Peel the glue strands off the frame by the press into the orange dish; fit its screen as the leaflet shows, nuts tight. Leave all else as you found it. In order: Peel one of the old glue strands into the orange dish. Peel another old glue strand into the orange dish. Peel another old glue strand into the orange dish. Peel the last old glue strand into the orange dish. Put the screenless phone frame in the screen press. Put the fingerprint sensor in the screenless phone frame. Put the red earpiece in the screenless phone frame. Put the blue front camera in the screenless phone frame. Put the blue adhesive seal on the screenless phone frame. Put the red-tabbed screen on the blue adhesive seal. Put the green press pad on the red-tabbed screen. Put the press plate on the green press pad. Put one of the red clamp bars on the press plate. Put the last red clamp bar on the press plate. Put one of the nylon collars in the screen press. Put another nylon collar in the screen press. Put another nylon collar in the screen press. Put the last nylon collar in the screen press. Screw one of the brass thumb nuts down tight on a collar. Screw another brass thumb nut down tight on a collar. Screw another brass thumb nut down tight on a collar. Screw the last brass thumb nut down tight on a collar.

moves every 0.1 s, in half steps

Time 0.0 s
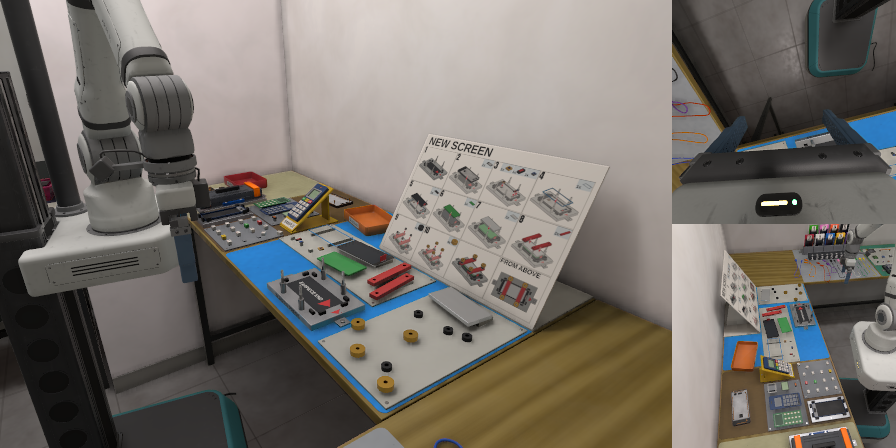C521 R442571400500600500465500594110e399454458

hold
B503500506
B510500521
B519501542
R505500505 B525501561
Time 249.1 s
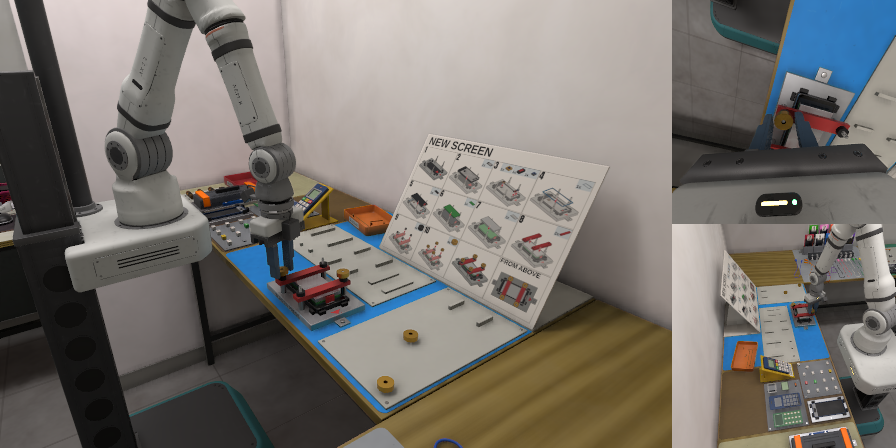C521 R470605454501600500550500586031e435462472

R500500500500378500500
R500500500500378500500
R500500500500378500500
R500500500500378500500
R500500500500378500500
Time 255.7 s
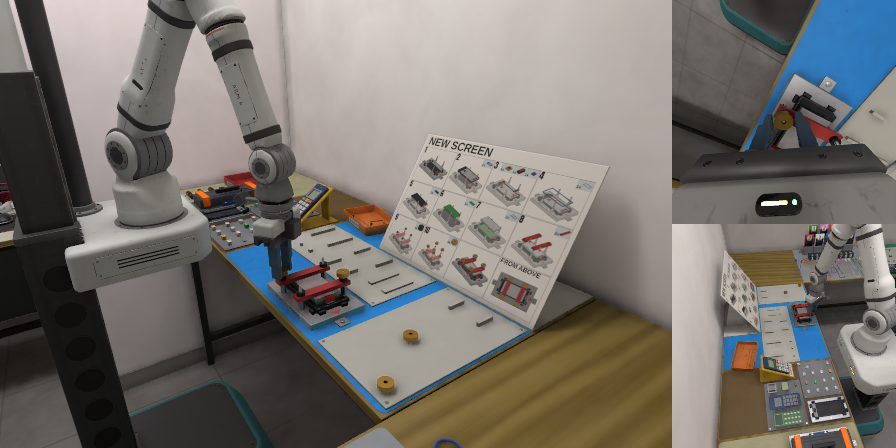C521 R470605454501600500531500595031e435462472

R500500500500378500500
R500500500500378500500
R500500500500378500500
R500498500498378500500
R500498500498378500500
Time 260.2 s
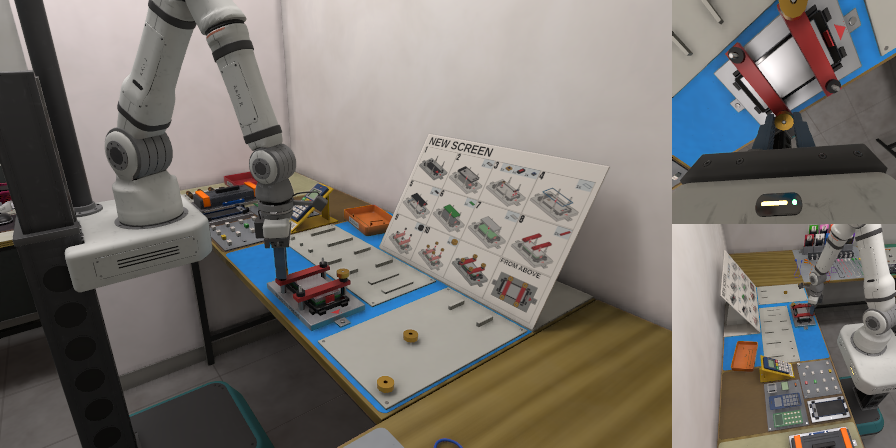C521 R469606454500600500494500400026e435462472

R500500500500574500505
R500500500500532500500
hold
hold
hold
R500500500500454500500
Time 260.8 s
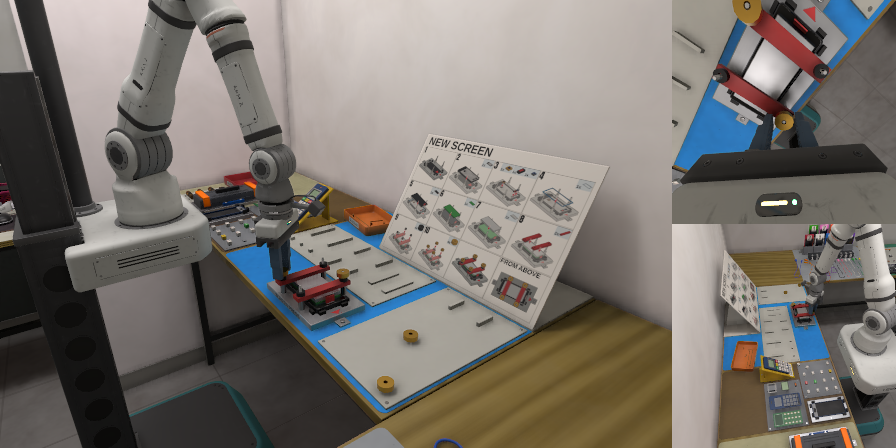C521 R469606454500600500471500404031e435462472

R500500500500406500500
R500500500500380500500
R500500500500378498500
R500500500500378498500
R500500500500378500500
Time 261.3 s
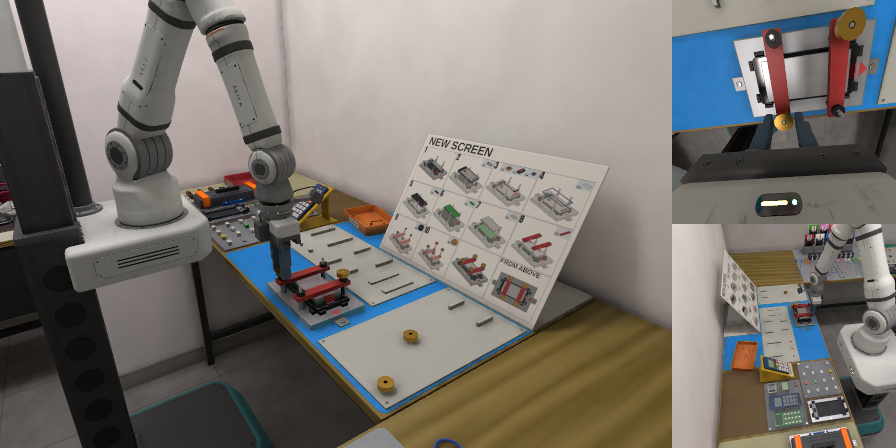C521 R470606454501600500558499419031e435462472

R500500500500378500500
R500500500500378500500
R500498500500378500500
R500498500500378500500
R500500500500378500500
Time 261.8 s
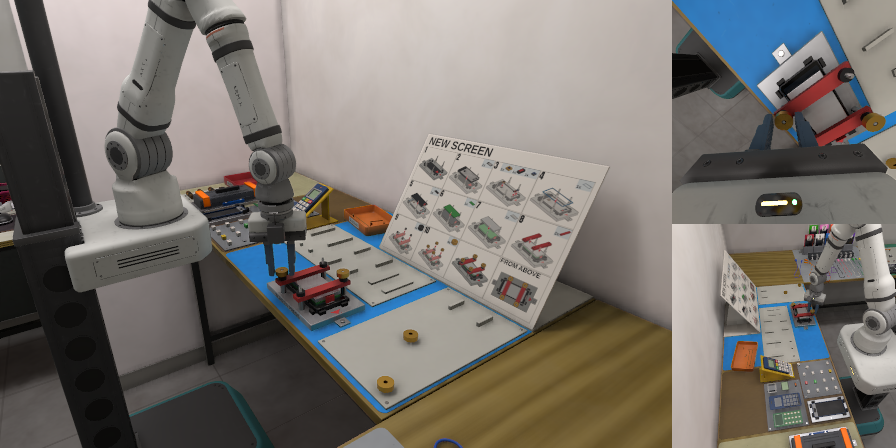C521 R470605454501600500599499510031e435462472

R500500500500378500500
R500500500498378500500
R500500500498378500500
R500500500500378500500
R500500500500378500500
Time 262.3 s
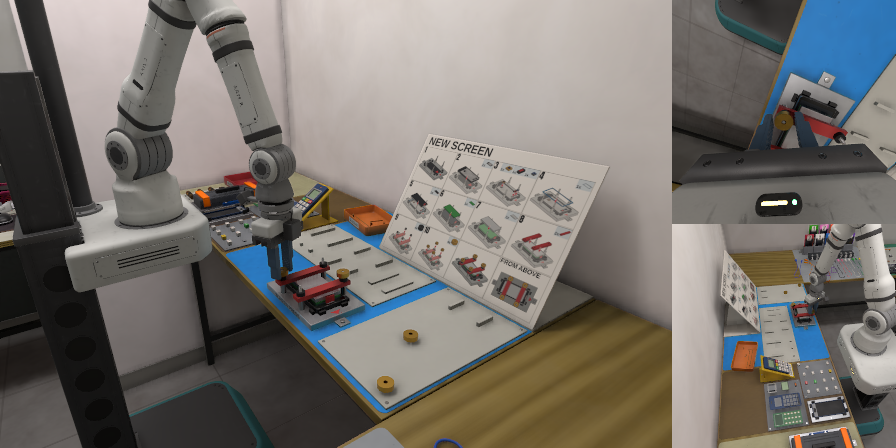C521 R470606454501600500541500591031e436462472

R500500500500378500500
R500500500500378500500
R500500500500378500500
R500500500500378500500
R500498500500378500500
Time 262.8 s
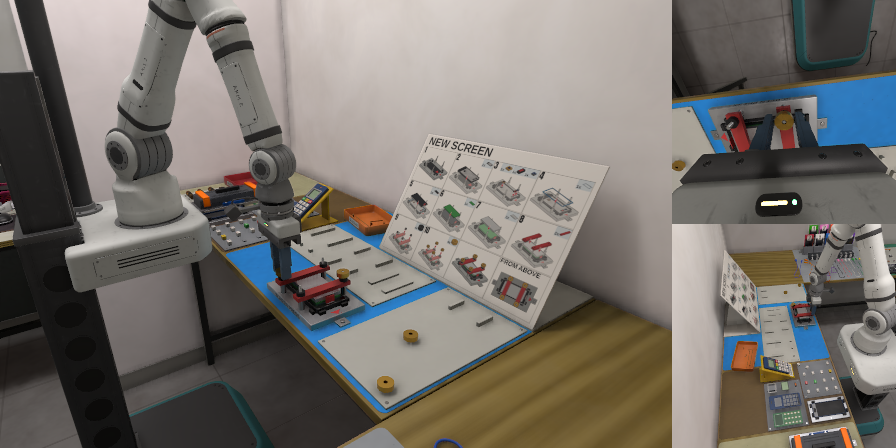C521 R470606454501600500442500581031e436462472

R500498500500378500500
R500500500500378500500
R500500500500386500500
R500500500500424500500
hold
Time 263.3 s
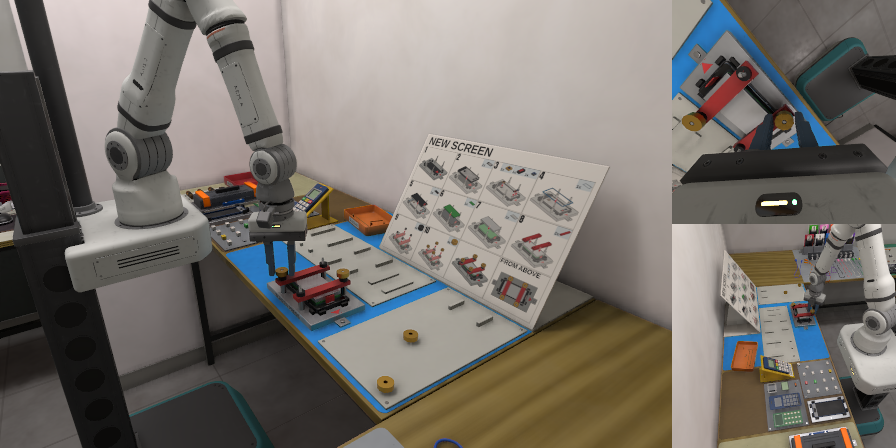C521 R470606454500600500400500501031e436462472

hold
hold
R500500500500524498487
R500500500500552500500
R500500500500584500500
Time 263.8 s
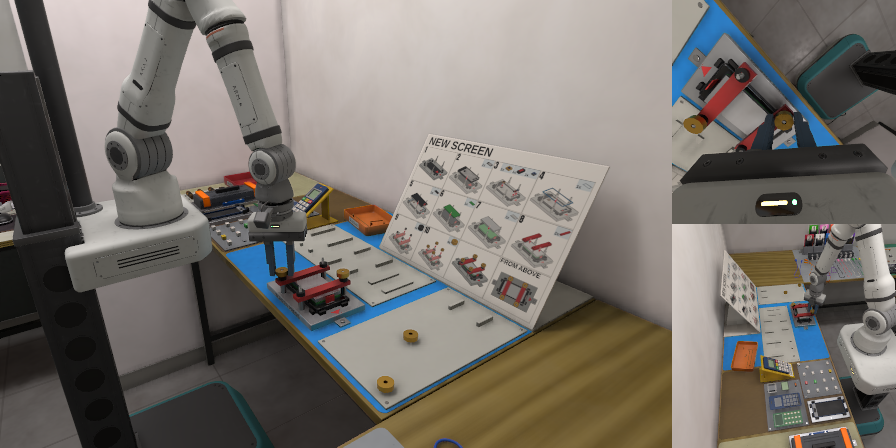C521 R469606454501600500401501514027e435462472

R500500500500606500500
R500500500500618500500
R500500500500622500500
R500500500500622500500
R500500500500622500500
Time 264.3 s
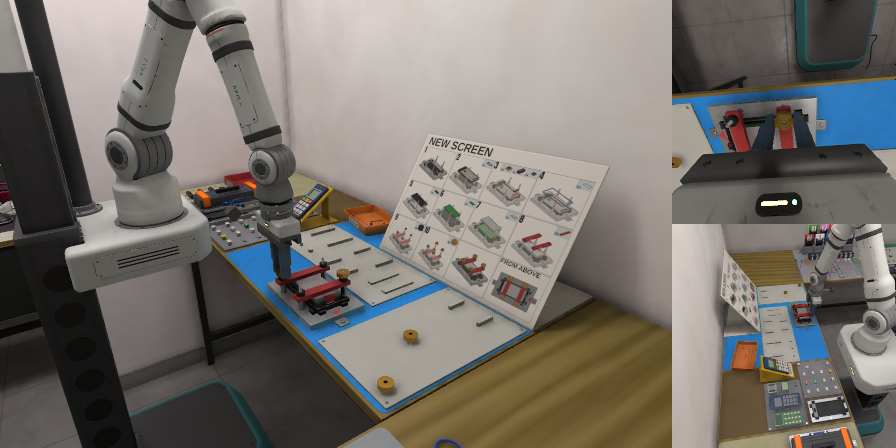C521 R470606454501600500456501590026e436462472

R500500500500622500500
R500500500502622500500
R500500500502622500500
R500500500502622500500
R500500500502622500500
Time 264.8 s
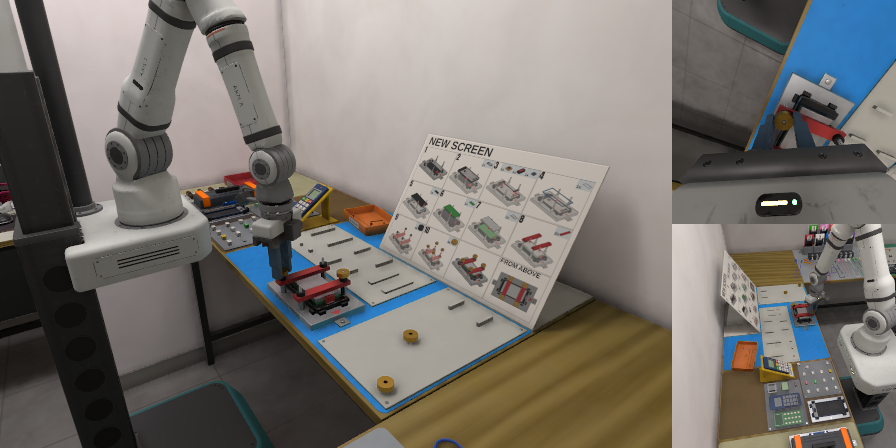C521 R470606454501600500556500583026e436462472

R500500500502622500500
R500500500502622500500
R500500500500624500500
R500500500500624500500
R500500500500496500500
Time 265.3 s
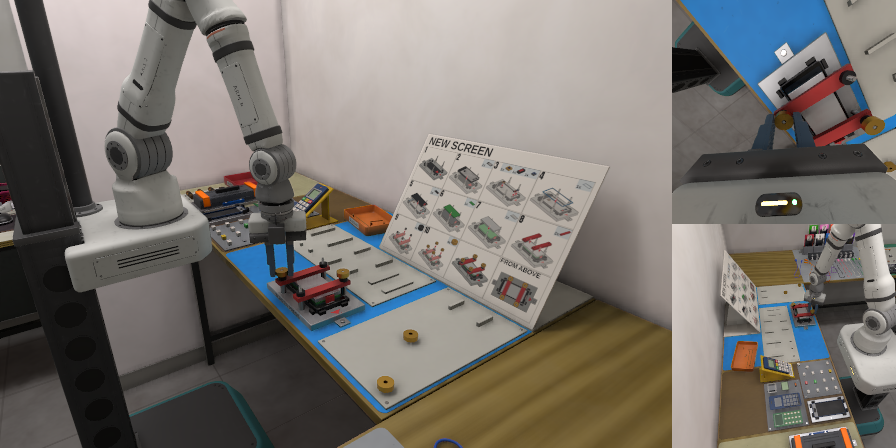C521 R469606454500600500600500493026e436462472

R500500500500446500490
hold
hold
hold
R500500500500512500500
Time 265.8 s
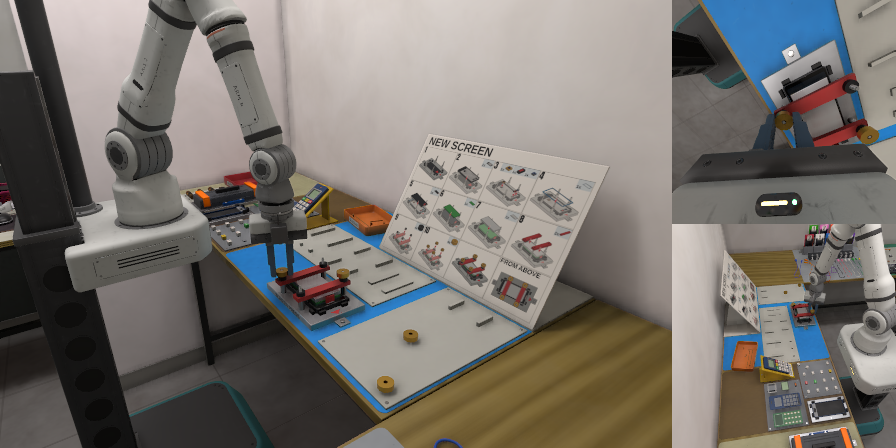C521 R469606454500600500599500516024e436462472

R500500500500526500500
R500500500500534500500
R500500500500532500500
R500500500500520500500
hold
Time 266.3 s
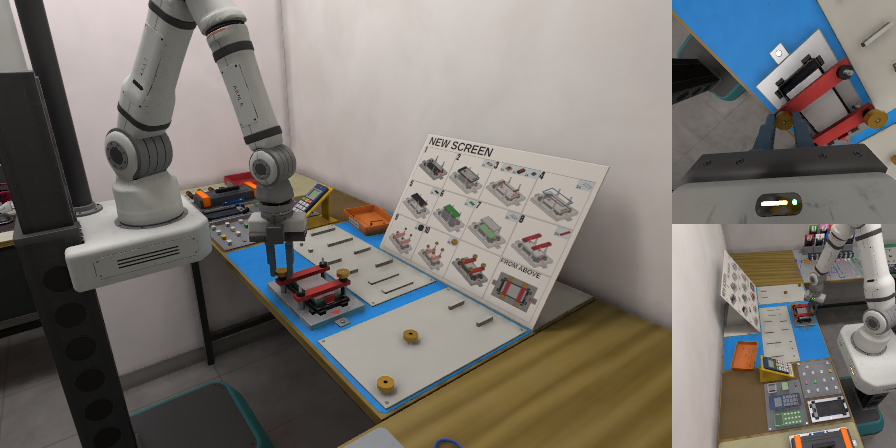C521 R469606454500600500600500495024e436462472

hold
R500500500500518500500
R500500500500532500500
R500500500500542500500
R500500500500540500500
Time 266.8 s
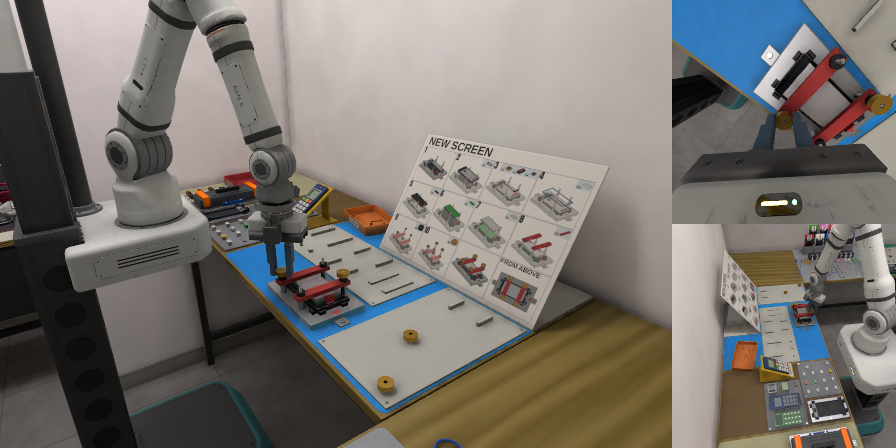C521 R469606454500600500597500475024e436462472

R500500500500528500500
hold
hold
hold
R500500500500524500500
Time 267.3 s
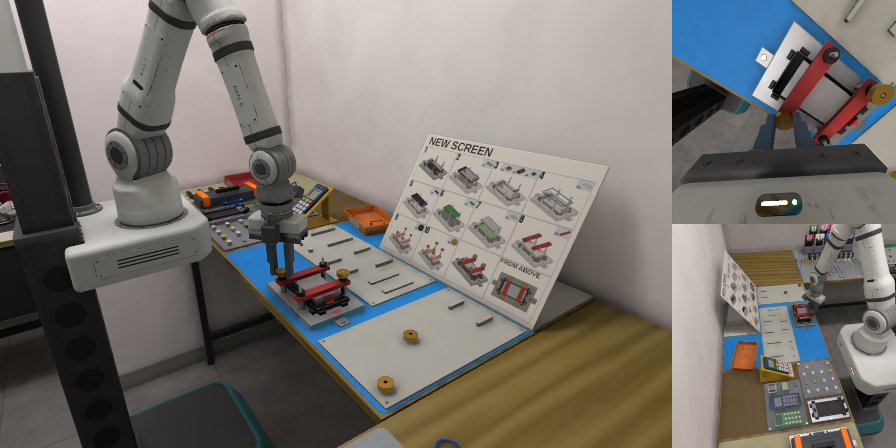C521 R469606454500600500594500467024e436462472

R500500500500542500500
R500500500500538500500
hold
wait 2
R500500500500504500512
hold
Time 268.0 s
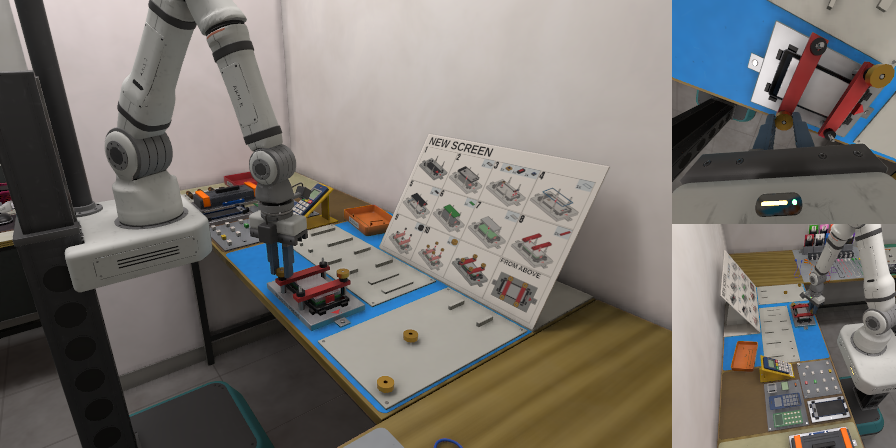C521 R469606454500600500587500450024e436462472

hold
hold
hold
hold
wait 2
R503478496
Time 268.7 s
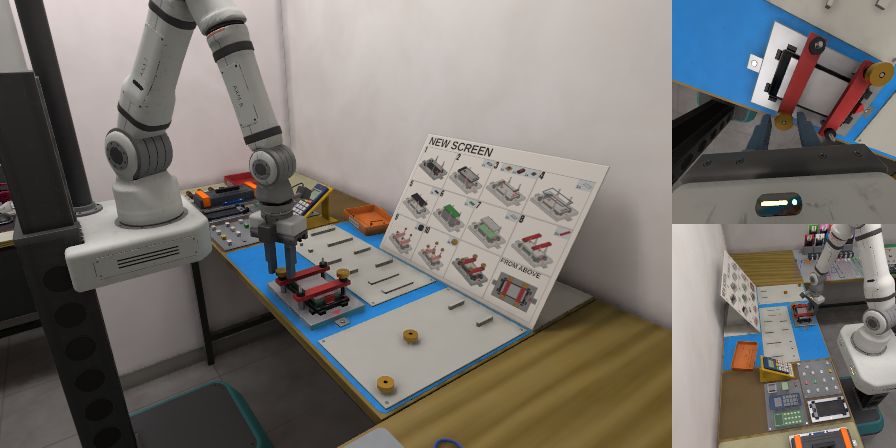C521 R469606454500600500586500449036e436462472

R509460494500498500503
R526456481500490500500
R545470470500478500500
R568490454500468500500
R582506445500462500500
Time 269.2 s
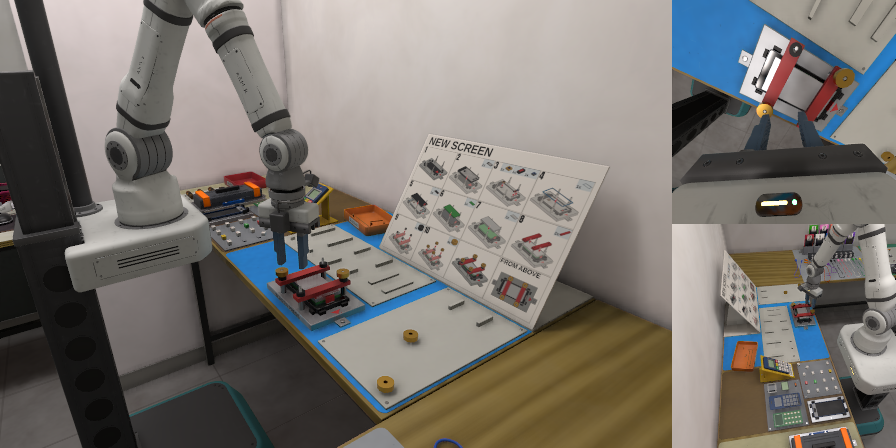C521 R478598448500600500592500460039e434461472

R589516440500460500500
R591518438500460500500
R591516440500460500500
R591516440500458500500
R591516440500458498500
